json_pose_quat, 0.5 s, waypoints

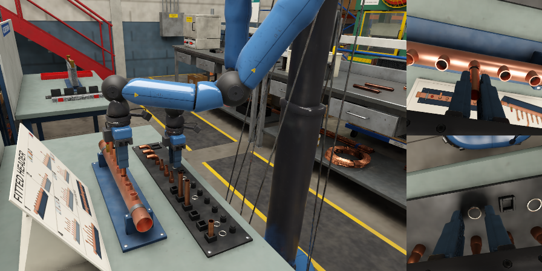R 356 -116 20, 0 0 -100, -10 100 0, 32. L 569 48 138, 0 0 -100, -10 100 0, 15. Base. Camera 647 860 555, -36 -85 -38, -93 38 2
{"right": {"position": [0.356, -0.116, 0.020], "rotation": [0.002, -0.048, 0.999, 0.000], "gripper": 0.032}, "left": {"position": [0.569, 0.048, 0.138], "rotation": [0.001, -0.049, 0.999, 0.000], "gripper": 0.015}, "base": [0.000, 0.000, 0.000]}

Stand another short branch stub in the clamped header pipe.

{"left": {"position": [0.570, 0.048, 0.135], "gripper": 0.000}}
